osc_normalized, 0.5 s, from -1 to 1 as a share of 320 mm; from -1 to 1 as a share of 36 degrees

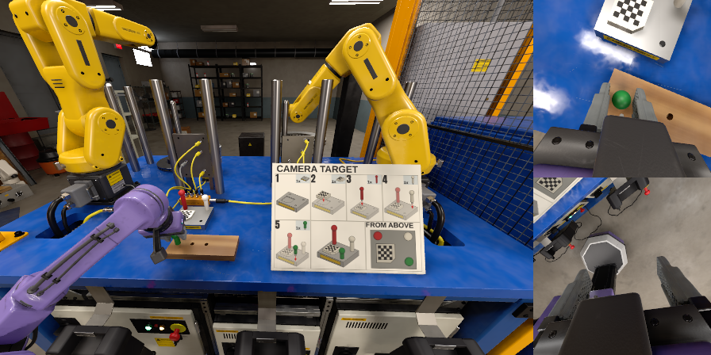R 430 -271 1196, 0 0 -100, 1 -100 0, 94. L 391 464 955, 41 29 -87, 57 -82 0, 34. Base. Camera 134 39 1354, 82 38 -44, 42 -91 0

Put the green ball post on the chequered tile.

[0.000, 0.000, 0.000, 0.000, 0.000, 0.000, -1.00, 0.000, 0.001, 0.003, 0.000, 0.000, 0.000, 0.99, 0.000, 0.000, 0.000]
